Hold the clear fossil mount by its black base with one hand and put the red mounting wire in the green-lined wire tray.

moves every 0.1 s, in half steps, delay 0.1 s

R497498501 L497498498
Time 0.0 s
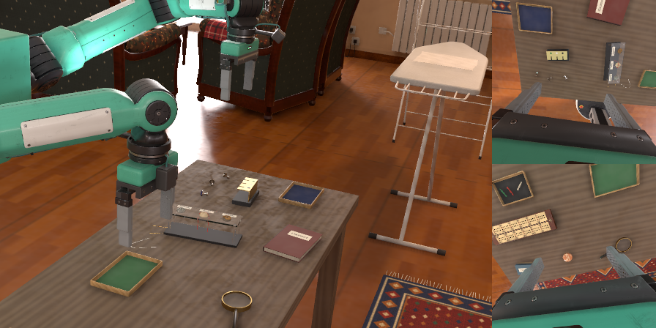C522 R468633501499600500545500589110e382588468 L503608641500600500455500411110e450569717

R499498506500502500500 L495500497
R501500514500506500492 L490504494499500497496
R504504531500512500500 L481512486497498493500
R508508552500520500489 L471522478496496488496
R514512577500528500500 L462536470495496485500
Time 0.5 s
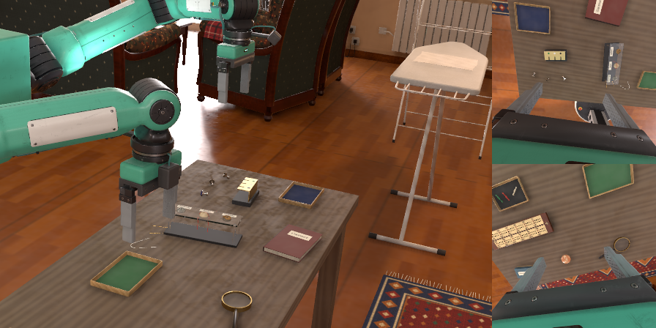C522 R469634506499600500551500586092e383588470 L500611639503600499456500410102e449570717

R518514598501536498489 L453546462494494482496
R521518614501542498500 L445554457492492479500
R523522622500546500488 L440558452490492478495e499508506
R525524623500548500500 L442562450490494478500
R526524626501548498489 L442562450490494478495
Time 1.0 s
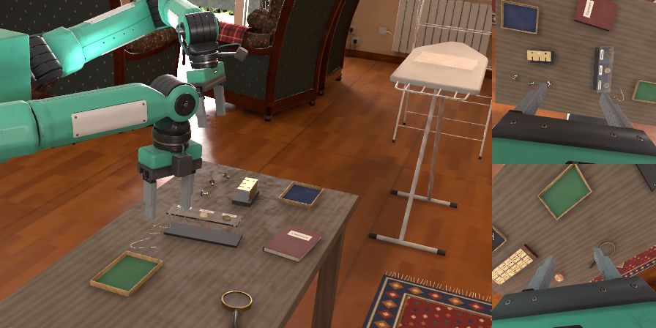C522 R475638533499600500578501563068e396589481 L488624629521597493462502408093e448574721

R525526623501548498500 L443564451490492478500
R523528622500548500488 L443564451490492478496
R522530624500548500500 L446566450491494476500e532492456
R524532625501548498491 L448568451491494476496
R523534620499546497500 L453570455492492479500
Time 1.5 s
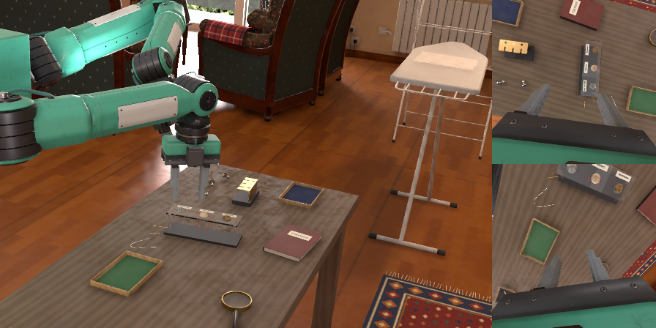C522 R482646566499600500597501524036e410592503 L475642616542590488469502405080e453574715

R522536612499544497500 L458570458492492479500
R519536599501540498500 L468566464493494481500
R516536585501534498500 L474560470492496483500e545548434
R512536564501528498500 L485550479494496487500e535558454
R508534547501522498500 L494542487496496488500
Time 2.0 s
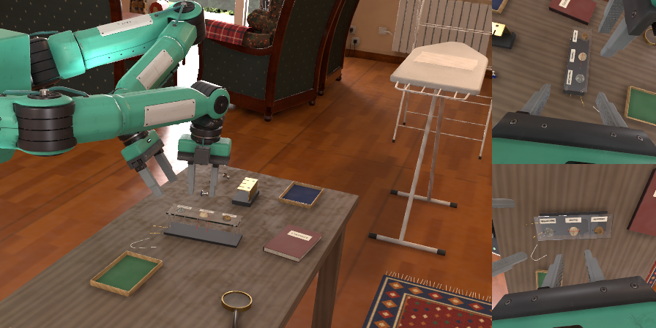C522 R488656593499600500599501488036e419597528 L466660607558580485475500403080e466578695

R502528527501516498500 L501530491496498491500
R500520512501510498500 L501518494499498494500
R499510502500506500500 L499508497499500497500
R497504501
hold
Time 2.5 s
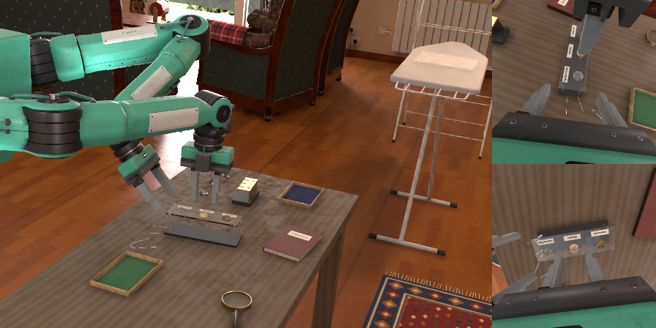C522 R490662598499600500597501476036e420601536 L467666605562577485476500403080e470586689

hold
hold
hold
R497496498
R495494497 L497496498
hold
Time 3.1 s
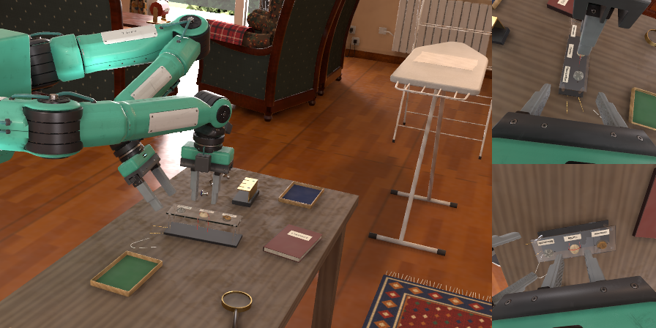C522 R489662598499600500597501477036e420601536 L467666605562577485476500403080e470586689

hold
L497498498
hold
L498500499
R497504501 L506512499
R498510499 L511528497
R500518500 L517546499
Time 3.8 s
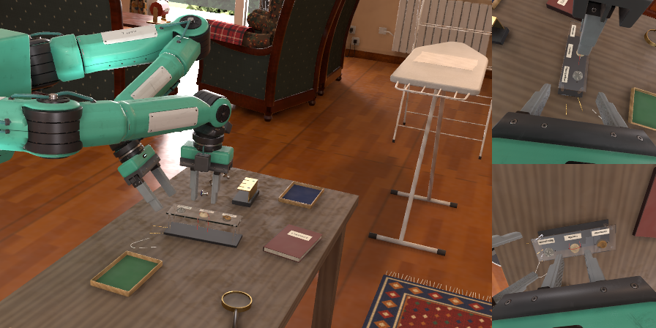C522 R489662598499600500597501477036e420601536 L467667605562577485476500403080e470586689

R500524500 L520554498
R497526501 L515552498e506544499
R498522499499502497500 L508542498e502550504
R498516499 L503528499e501538503
R497512501500500500496 L500516500500498500487e502520501
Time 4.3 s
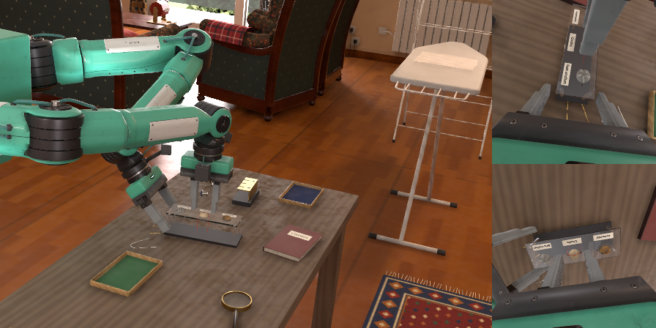C522 R490669598500600500597500476036e420604536 L472679604562577485476500403080e472596688

R496508500 L498506499
hold
hold
R498498499 L496498500500500500487
hold
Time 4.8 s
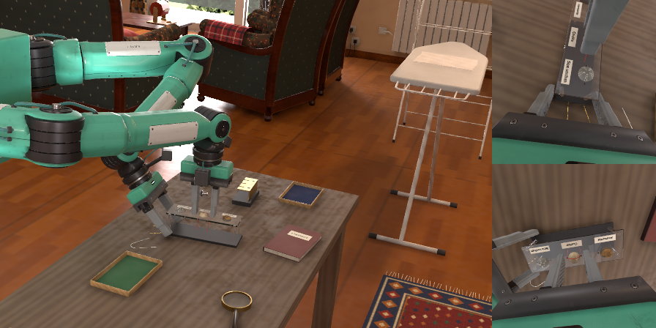C522 R490671598500600500597500476032e420605537 L472682604562577485477500403067e472599688

hold
L498498499
L498498499500500500494
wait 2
R496498500500502500497
R496500500
R497500498500500500497
